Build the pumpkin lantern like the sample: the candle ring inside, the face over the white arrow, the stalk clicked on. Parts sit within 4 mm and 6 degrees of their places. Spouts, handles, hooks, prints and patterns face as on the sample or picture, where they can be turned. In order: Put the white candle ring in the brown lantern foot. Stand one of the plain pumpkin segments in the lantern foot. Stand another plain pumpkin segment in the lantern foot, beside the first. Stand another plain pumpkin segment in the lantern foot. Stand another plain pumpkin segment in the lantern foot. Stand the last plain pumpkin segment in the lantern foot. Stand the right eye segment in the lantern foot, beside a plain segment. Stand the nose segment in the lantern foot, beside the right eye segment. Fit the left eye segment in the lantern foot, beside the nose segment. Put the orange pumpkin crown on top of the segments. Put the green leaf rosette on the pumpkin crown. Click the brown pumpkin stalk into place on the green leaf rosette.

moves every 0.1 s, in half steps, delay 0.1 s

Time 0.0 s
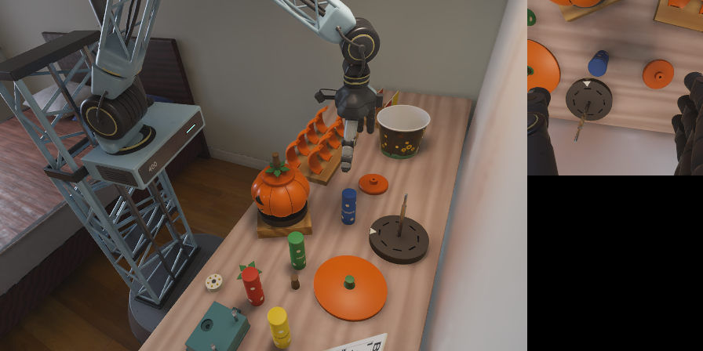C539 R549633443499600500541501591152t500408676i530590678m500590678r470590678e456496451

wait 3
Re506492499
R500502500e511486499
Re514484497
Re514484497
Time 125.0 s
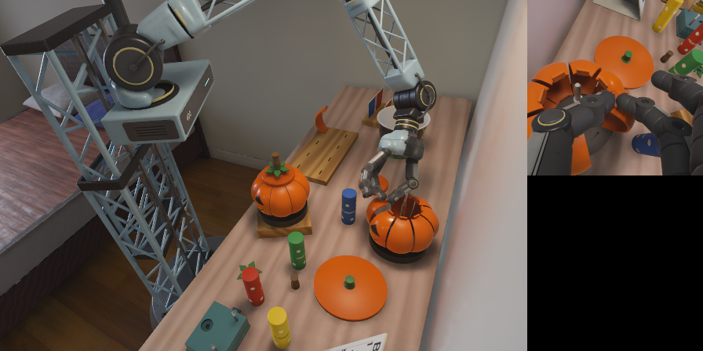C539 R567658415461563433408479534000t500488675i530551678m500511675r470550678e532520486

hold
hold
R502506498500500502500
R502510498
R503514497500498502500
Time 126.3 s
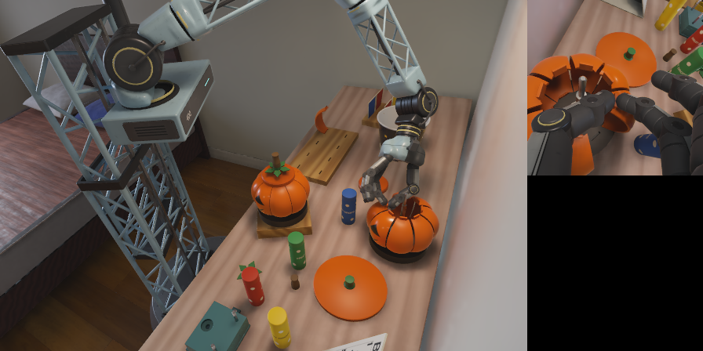C539 R568662415460563433409477533000t500488675i530551678m500511675r470550678e533524485

Rt500504499m500506499
Rt500504499m500506499
Rm500507500
Rt500501500
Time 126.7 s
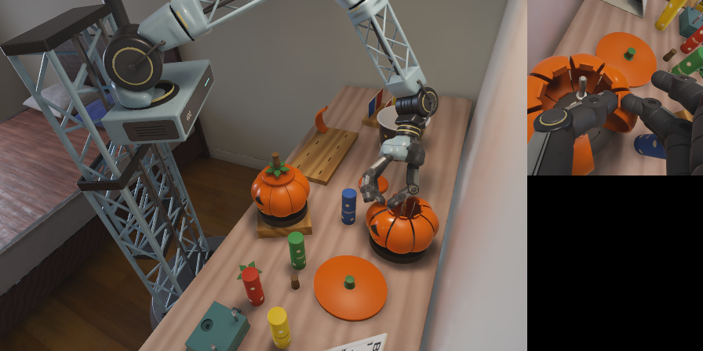C539 R568662414460563433409477533005t500491675i530551678m500519674r470550678e533524485

Rt500499501m500503501
Rt500497501
Rt500495501
Rt500494501
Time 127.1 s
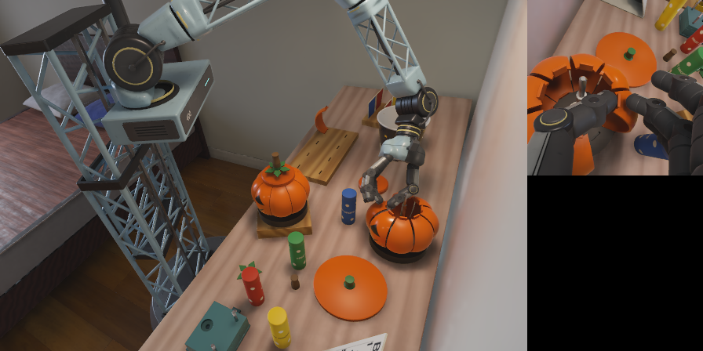C539 R568662414460563433409477533010t500490675i530551678m500523675r470550678e533524485

Rt500498500
Rt500502500m500499502
R500498500t500503499
R500490500t500503499m500499502
R500476500
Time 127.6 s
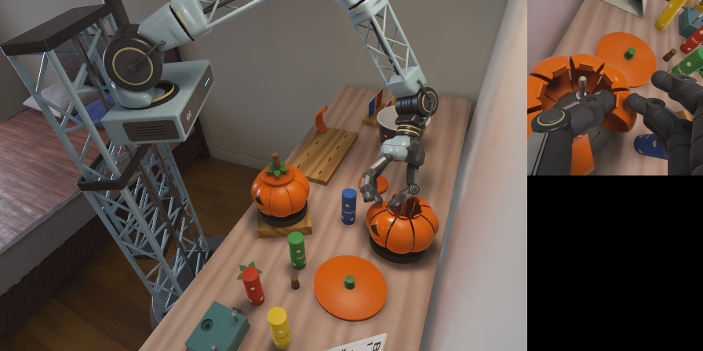C539 R568662415460563433409477533012t500488676i530551678m500523676r470550678e533524485

R499458504e486466509
R497448513503500495500e478448513
R493458543512500481500m500500501
R488476573522500468500
